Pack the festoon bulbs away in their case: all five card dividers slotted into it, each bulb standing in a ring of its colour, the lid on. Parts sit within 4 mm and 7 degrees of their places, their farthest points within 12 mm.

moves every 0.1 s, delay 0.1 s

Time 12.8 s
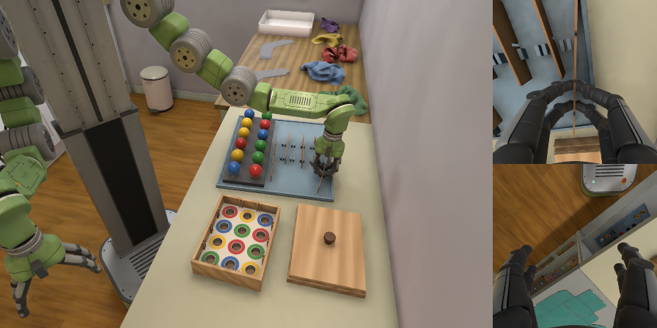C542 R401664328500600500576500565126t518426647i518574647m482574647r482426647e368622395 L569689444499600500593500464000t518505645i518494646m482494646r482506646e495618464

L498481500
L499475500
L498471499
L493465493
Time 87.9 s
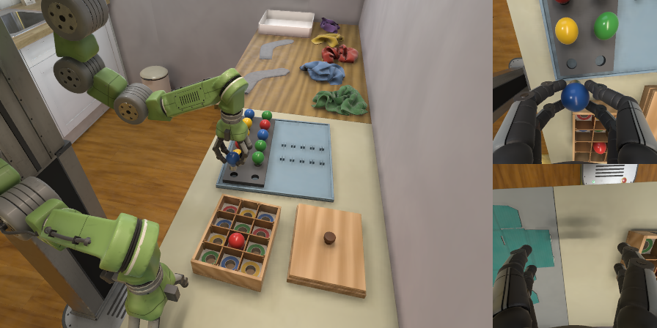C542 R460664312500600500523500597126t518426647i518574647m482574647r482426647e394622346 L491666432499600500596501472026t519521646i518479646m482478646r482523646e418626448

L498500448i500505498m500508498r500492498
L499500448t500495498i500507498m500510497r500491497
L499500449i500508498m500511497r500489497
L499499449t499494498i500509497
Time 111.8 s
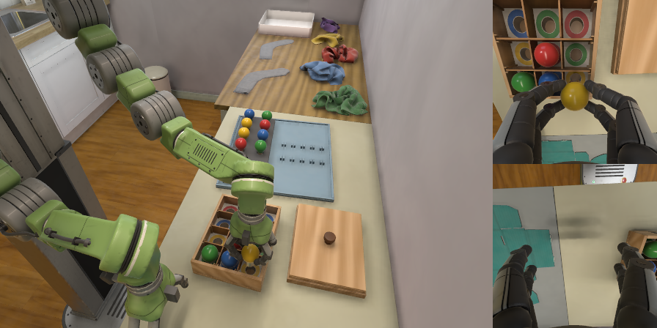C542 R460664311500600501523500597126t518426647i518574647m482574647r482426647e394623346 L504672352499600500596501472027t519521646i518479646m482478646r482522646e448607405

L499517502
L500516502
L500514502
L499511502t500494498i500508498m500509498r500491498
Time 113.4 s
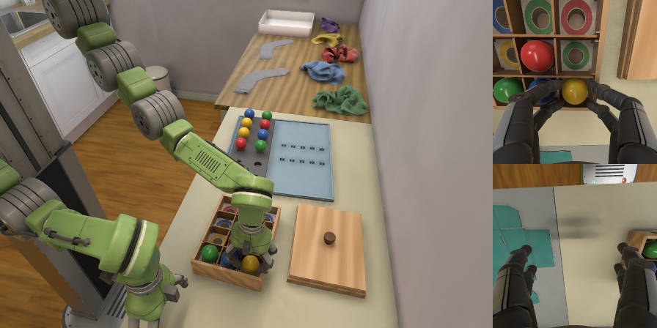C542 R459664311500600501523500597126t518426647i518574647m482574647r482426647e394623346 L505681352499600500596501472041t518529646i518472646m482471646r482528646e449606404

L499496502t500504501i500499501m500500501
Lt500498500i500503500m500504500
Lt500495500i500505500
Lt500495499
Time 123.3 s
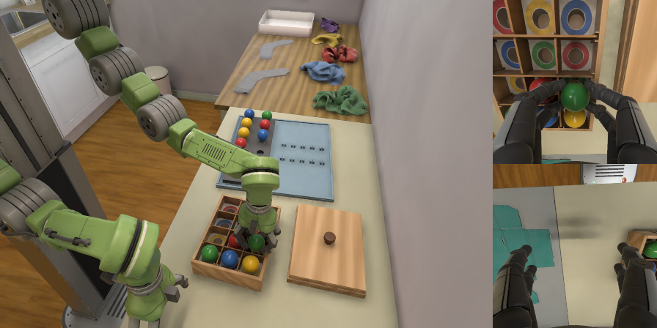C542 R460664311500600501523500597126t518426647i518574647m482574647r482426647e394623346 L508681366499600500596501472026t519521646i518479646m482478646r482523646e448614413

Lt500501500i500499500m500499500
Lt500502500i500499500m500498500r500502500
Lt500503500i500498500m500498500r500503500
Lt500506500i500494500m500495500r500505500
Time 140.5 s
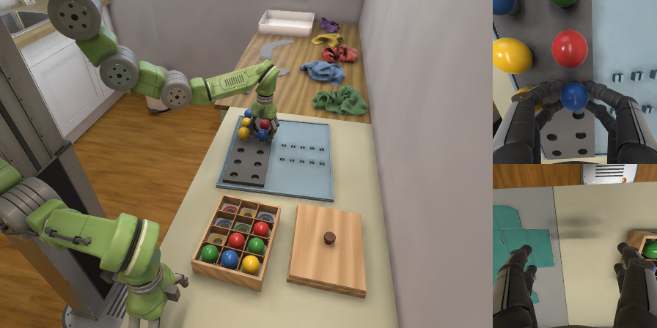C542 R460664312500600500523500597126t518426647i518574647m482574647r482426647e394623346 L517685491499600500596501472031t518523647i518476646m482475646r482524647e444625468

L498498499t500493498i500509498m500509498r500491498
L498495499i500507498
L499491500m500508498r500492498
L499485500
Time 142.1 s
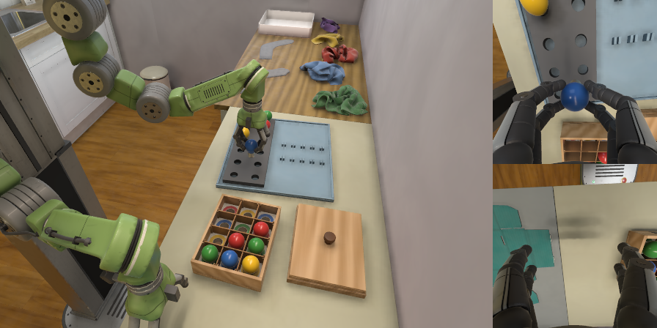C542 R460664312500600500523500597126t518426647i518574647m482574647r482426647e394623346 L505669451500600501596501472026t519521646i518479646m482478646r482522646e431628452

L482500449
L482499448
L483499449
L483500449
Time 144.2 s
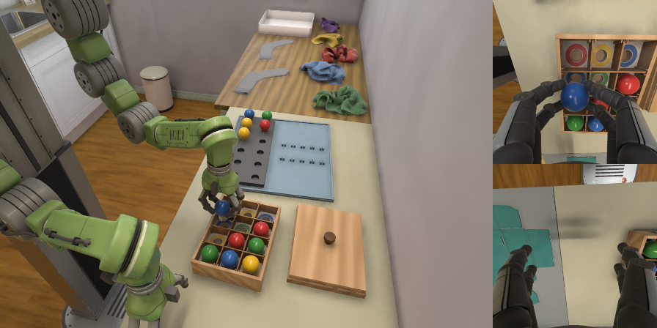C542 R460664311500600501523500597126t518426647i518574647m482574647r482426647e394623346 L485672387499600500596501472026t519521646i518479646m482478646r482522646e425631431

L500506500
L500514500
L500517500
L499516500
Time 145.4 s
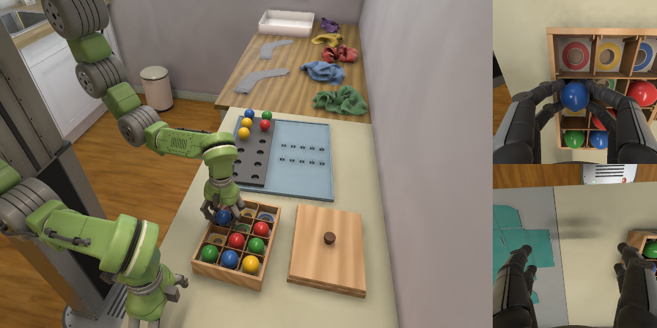C542 R460664311500600501523500597126t518426647i518574647m482574647r482426647e394623346 L485682387499600500596501472030t519523646i518477646m482477646r482524646e424634432

Lt500507500i500493501m500492501r500506500
Lt500507500i500492501m500491501r500507500
Lt500507501i500492502m500491502r500506501
Lt499508502i500491502m500491502r500506501
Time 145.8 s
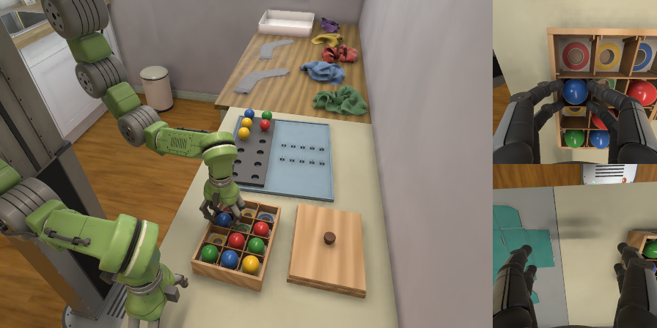C542 R459664311500600501523500597126t518426647i518574647m482574647r482426647e394623346 L485682387499600500596501472035t519526645i518475645m482474645r482527646e424634432

L499499501
L499497501t500499500i500493501m500494501r500506501
L499497501t500497500
Li500501500m500503500r500499500
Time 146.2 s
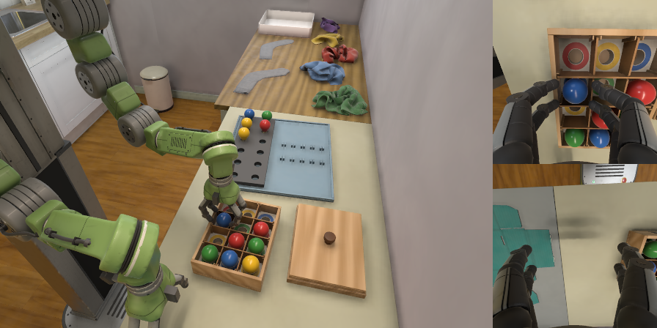C542 R460664311500600501523500597126t518426647i518574647m482574647r482426647e394623346 L485681387499600500596501472050t518533647i518467647m482466647r482532647e424634432

Lt500498500i500504500m500506500r500496500
Li500505500
L499498501
L500492503
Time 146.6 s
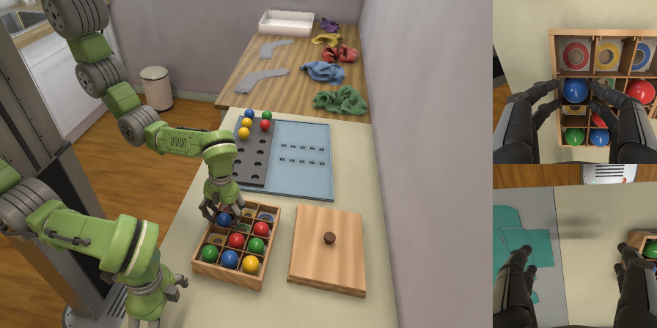C542 R460664311500600500523500597126t518426647i518574647m482574647r482426647e394623346 L485681387499600500596501472045t518529647i518469647m482469647r482531647e424634432

L501485507r500499500
L502482521
L504483536
L505489548
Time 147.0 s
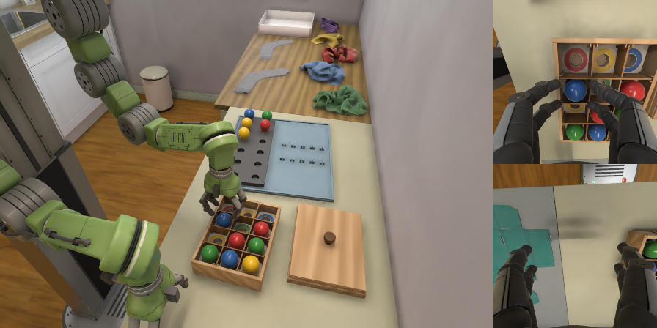C542 R460664311500600501523499597126t518426647i518574647m482574647r482426647e394623346 L486675391499600500596501472043t518529647i518470647m482471647r482529647e424633433

L506496554
L507501556
L507501556
L507501556
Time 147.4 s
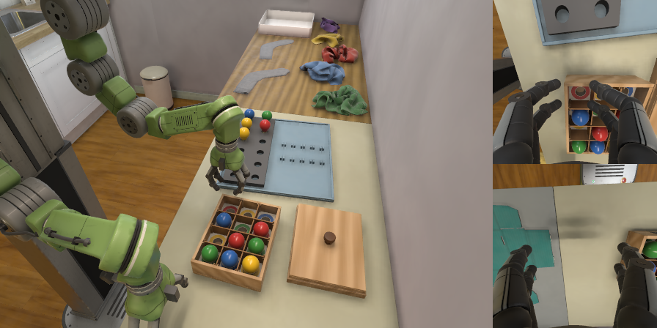C542 R460664312500600501523499597126t518426647i518574647m482574647r482426647e394623346 L488673413499600499596500472043t518529647i518470647m482471647r482529647e421633442

L507502555
L507502556
L507501556
L507501556
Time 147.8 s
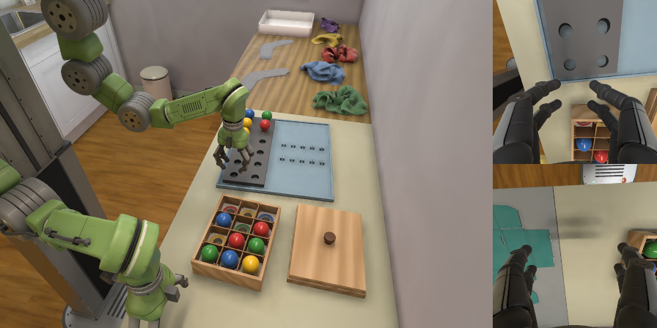C542 R460664311500600501523499597126t518426647i518574647m482574647r482426647e394623346 L492674437499600499596501472043t518529647i518470647m482471647r482529647e419633449

L507501556
L507500555
L507500555
L507501555
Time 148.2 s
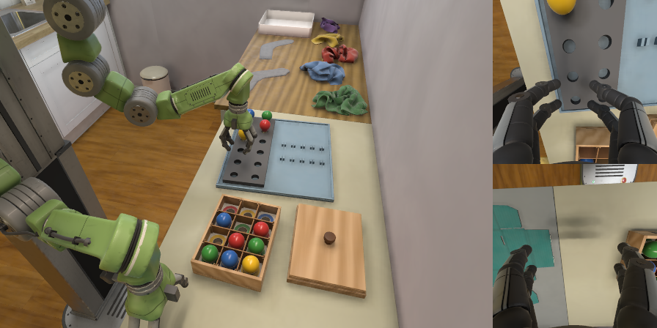C542 R460664312500600501523500597126t518426647i518574647m482574647r482426647e394623346 L495674462499600499596501471043t518529647i518470647m482471647r482529647e421631455

L506501554
L505500549
L505500542
L504499531
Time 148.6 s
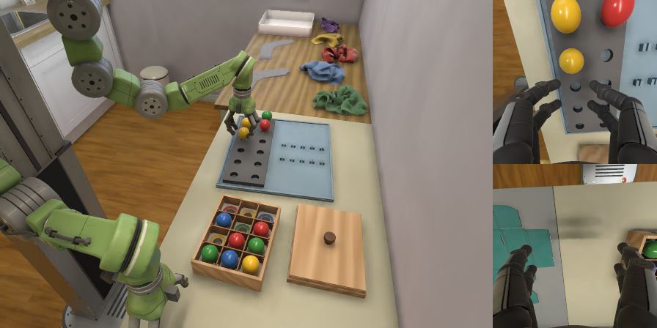C542 R460664312500600500523500597126t518426647i518574647m482574647r482426647e394623346 L497675485499600499596501471043t518529647i518470647m482471647r482529647e426629463

L502499521
L500499510
hold
hold
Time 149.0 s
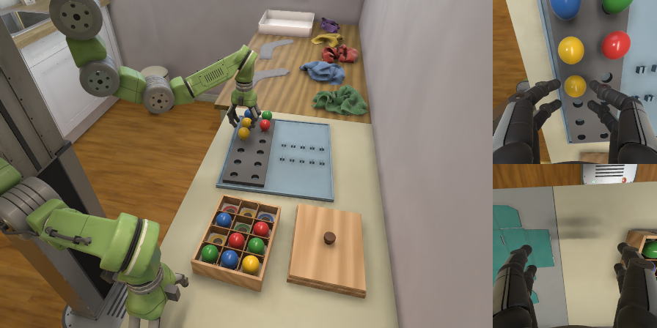C542 R460664312500600500523500597126t518426647i518574647m482574647r482426647e394623346 L499675495499600499596501471043t518529647i518470647m482471647r482529647e429628467

hold
L499499500
hold
L499499499
hold
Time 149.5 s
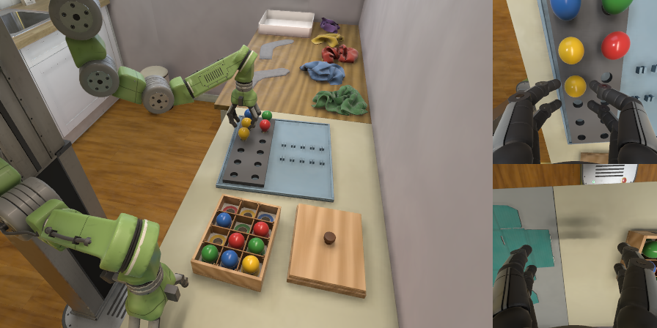C542 R460664312500600500523500597126t518426647i518574647m482574647r482426647e394623346 L499675495499600500596501472043t518529647i518470647m482471647r482529647e429628466

hold
hold
L499506499
L499512499
L499516499
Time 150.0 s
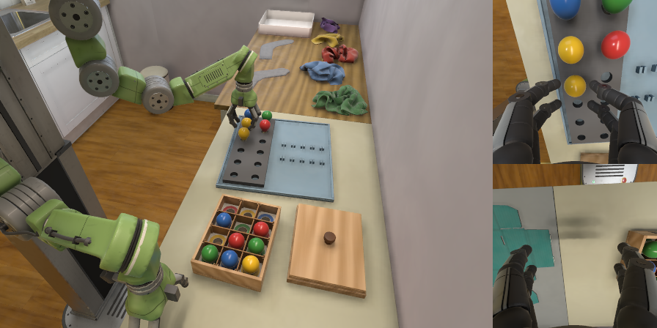C542 R460664312500600500523500597126t518426647i518574647m482574647r482426647e394623346 L499676494499600500596501472043t518529647i518470647m482471647r482529647e429628466

L499517500
L499516500
L499512500t500496500i500504500m500504500r500497500
L498507499t500494500i500506500m500506500r500495500
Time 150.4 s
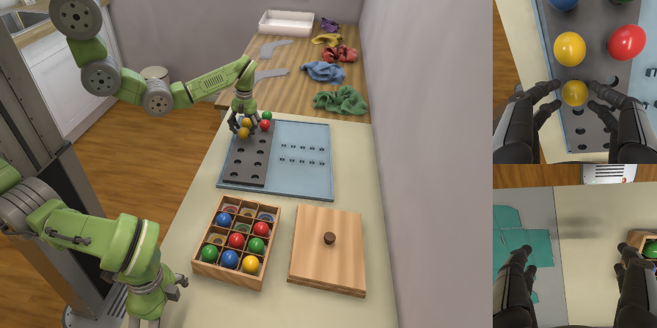C542 R460664312500600500523500597126t518426647i518574647m482574647r482426647e394623346 L499683494499600500596501472043t518529647i518470647m482471647r482529647e428631466

Lt500494500i500506500m500506500r500495500
L499500500t500496500i500505500m500505500r500495500
Lt500496499i500506498m500506498r500495499
Lt500493497i500510496m500511496r500490497
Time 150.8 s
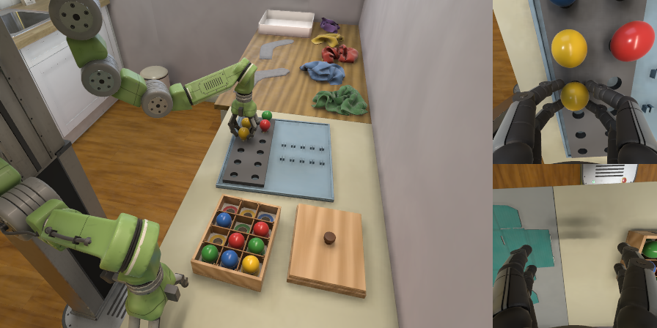C542 R460664312500600500523500597126t518426647i518574647m482574647r482426647e394623346 L499685494499600500596501472031t518523647i518476647m482476647r482524647e428631466

Lt500491497i500513496m500513496r500488496
L499498500i500510497
L499495500i500511497m500512496r500488496
L499491499t500491497m500512496
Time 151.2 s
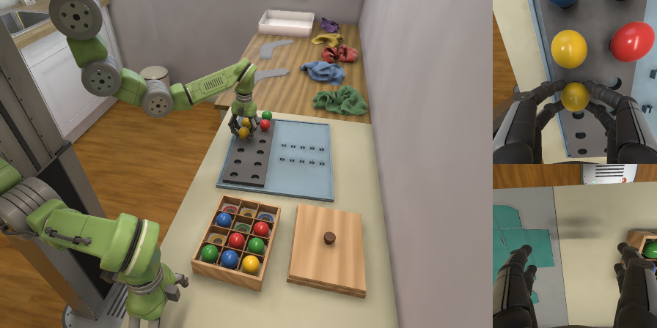C542 R460664312500600500523500597126t518426647i518574647m482574647r482426647e394623346 L499685494499600500596501472026t518522646i518479646m482478646r482523646e428631466

L499485499r500488496
L499479499
L499471497
L498465491
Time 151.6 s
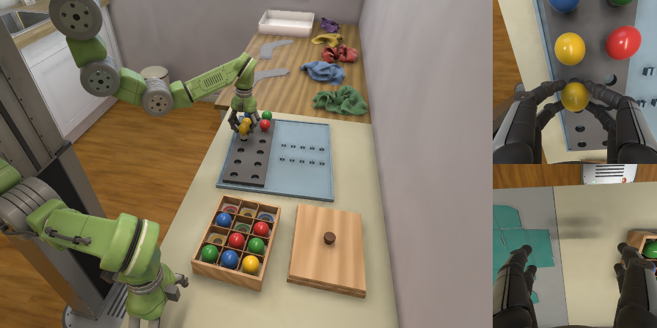C542 R460664312500600500523500597126t518426647i518574647m482574647r482426647e394623346 L499679494499600500596500472026t519521646i518479646m482478646r482522646e428630466

L497468474
L496476458
L495487448
L494495443
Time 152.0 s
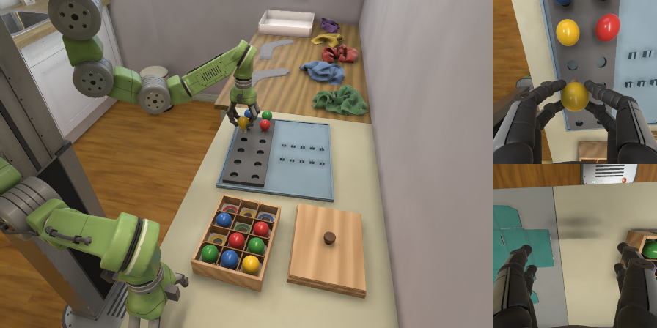C542 R460664312500600500523500597126t518426647i518574647m482574647r482426647e394623346 L498667484500600500596500472026t519521646i518479646m482478646r482522646e427626462

L493499443
L493500444
L493500444
L492500444
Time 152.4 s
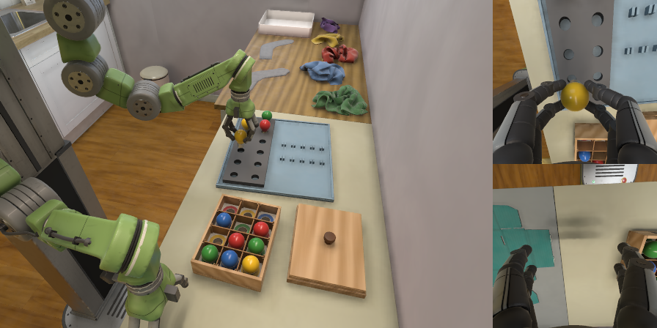C542 R460664311500600500523500597126t518426647i518574647m482574647r482426647e394623346 L496665459499600501596501472026t519521646i518479646m482478646r482522646e423627454

L491500444
L490500444
L490500445
L489499445
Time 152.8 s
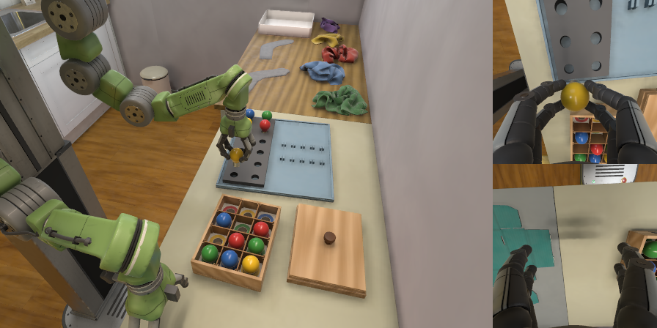C542 R460664312500600500523500597126t518426647i518574647m482574647r482426647e394623346 L493666435499600501596501472026t519521646i518479646m482478646r482522646e422628448

L489499445
L488499446
L488499445
L488499445
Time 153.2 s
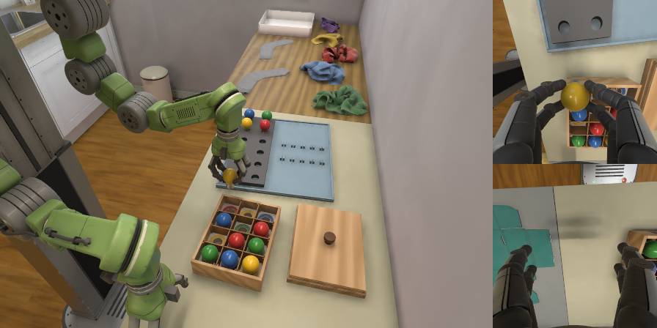C542 R460664311500600500523500597126t518426647i518574647m482574647r482426647e394623346 L489666410499600501596501472026t519521646i518479646m482478646r482522646e423629440

L487500446
L487501447
L489504452
L491508460
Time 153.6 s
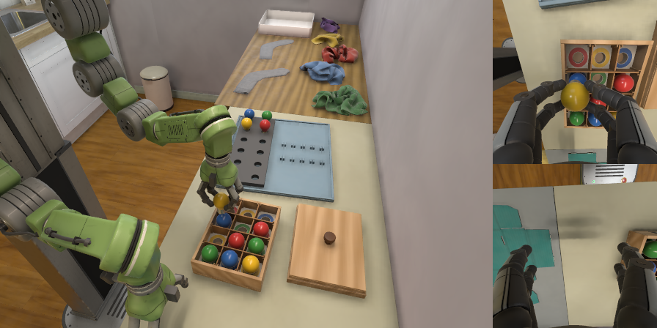C542 R460664311500600500523500597126t518426647i518574647m482574647r482426647e394623346 L484666386499600501596501472026t519521646i518479646m482478646r482522646e426628430

L494511475
L497512489
L499508497
hold
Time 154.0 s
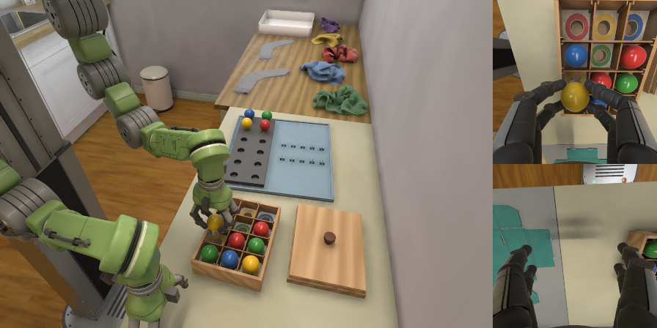C542 R460664311500600501523500597126t518426647i518574647m482574647r482426647e394623346 L481671373499600501596501472026t519521646i518479646m482478646r482522646e427629424

hold
L499500502
L499501501
L499507502
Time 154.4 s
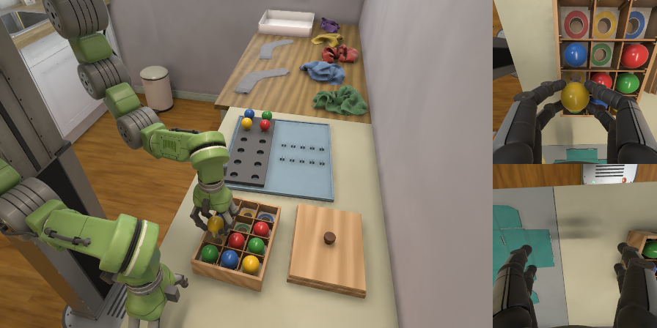C542 R460664311500600500523500597126t518426647i518574647m482574647r482426647e394623346 L481671373499600500596501472026t519521646i518479646m482478646r482522646e427630424

L499513502
L500517502
L500517502
L499515502
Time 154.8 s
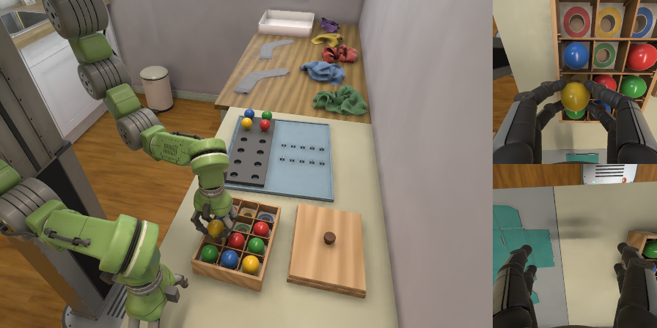C542 R460664311500600501523500597126t518426647i518574647m482574647r482426647e394623346 L481677373499600500596501471026t519521646i518479646m482478646r482522646e426632424

L499512501t500494498i501508497m501509497r501491497
L499507501t500498499i500503499m500503499r500497499
Lt500501500i500499500m500499500r500501500
Lt500501500m500499500r500501500
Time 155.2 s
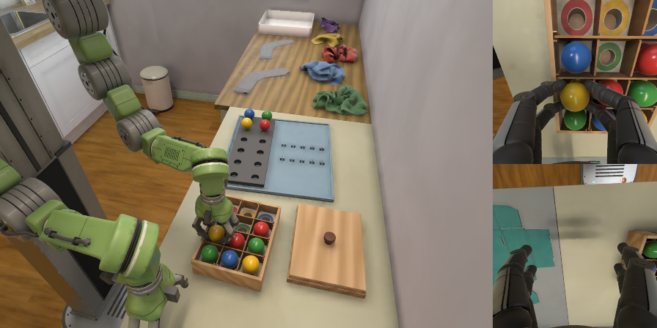C542 R460664311500600501523500597126t518426647i518574647m482574647r482426647e394623346 L481682374499600500596501472027t519522646i518479646m482478646r482523646e426633425

Lt500501500i500497500m500498500r500502500
L499500501t500502500i500496500m500497500r500502500
Lt500505500i500493501m500494500r500505500
Lt500506500i500491501m500493500r500507500
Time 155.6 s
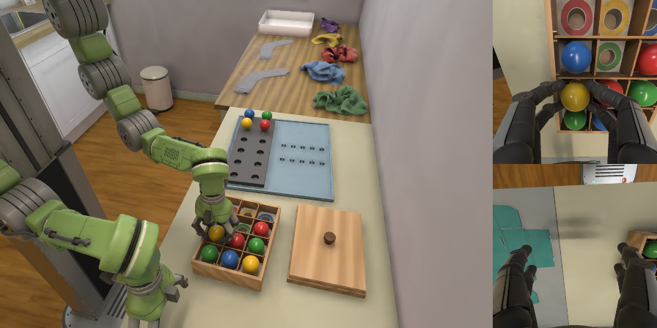C542 R460664311500600501523500597126t518426647i518574647m482574647r482426647e394623346 L481682374499600500596501472030t519523646i518478645m482476646r482524646e426633425

Lt500507501i500490502m500493501r500508501
Lt500508501i500489502m500494501r500508501
Lt500508502i500489502m500494501r500507502
L499499501t500509502i500488502r500507502
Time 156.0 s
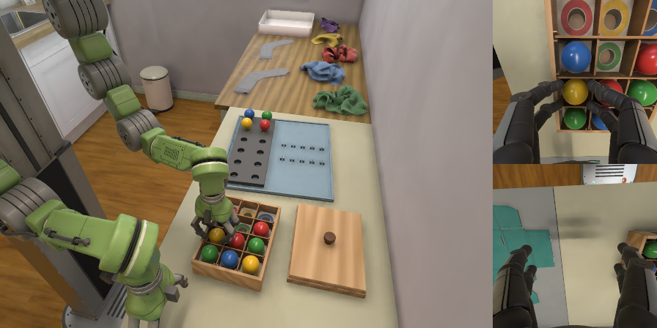C542 R459664311500600500523500597126t518426647i518574647m482574647r482426647e394623346 L481682374499600500596501472034t519525645i518476645m482473646r482528645e426633425

L499496501i500487502m500494501r500508502
Lt499509501
Lt500499500i500500501m500501500r500504501
Lt500496500i500506500m500503500r500496500
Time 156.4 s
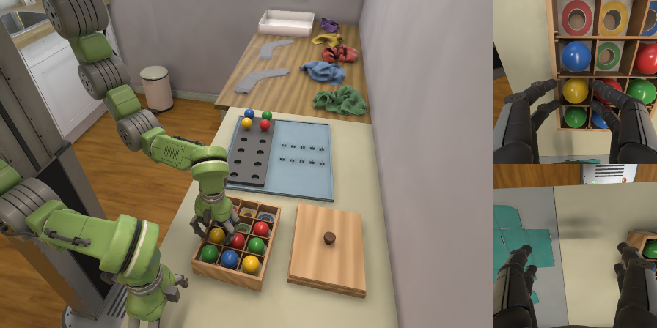C542 R460664311500600501523500597126t518426647i518574647m482574647r482426647e394623346 L481681374499600500596501472055t518534647i518464647m482467647r482535647e426633425

Lt500495500i500507499r500495499
Lr500495499
hold
L499499502m500501500
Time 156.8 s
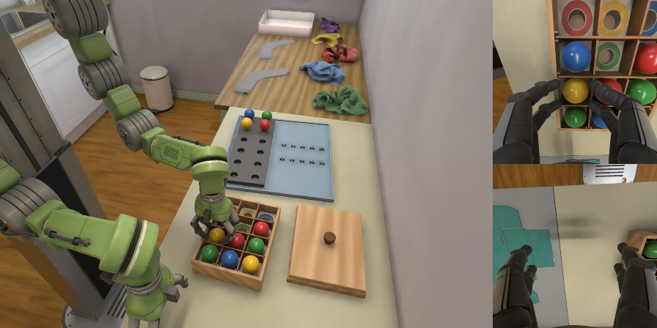C542 R460664311500600501523500597126t518426647i518574647m482574647r482426647e394623346 L481681374499600500596501472043t518529647i518470647m482470647r482530647e426633425

hold
L500499502
hold
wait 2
L500492502
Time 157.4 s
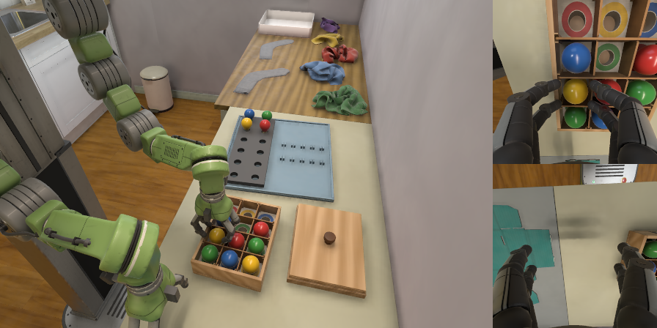C542 R460664311500600501523500597126t518426647i518574647m482574647r482426647e394623346 L481681374499600500596501472043t518529647i518471646m482471647r482530647e426633425

L501485506
L504481519
L508482532
L512488543
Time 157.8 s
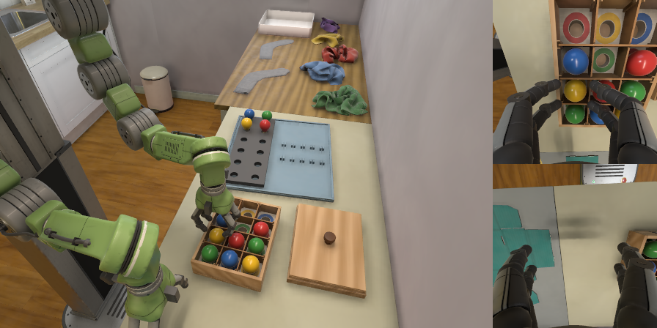C542 R460664311500600501523499597126t518426647i518574647m482574647r482426647e394623346 L482676377499600500596501472043t518529647i518471646m482471647r482530647e426632427

L514496550
L515500553
L515501553
L515501553
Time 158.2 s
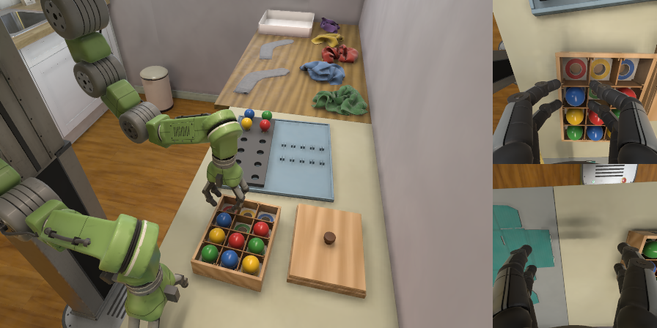C542 R460664311500600501523499597126t518426647i518574647m482574647r482426647e394623346 L488673398499600499596501472043t518529647i518471646m482471647r482530647e425633435

L515501552
L514501551
L514500551
L514500552
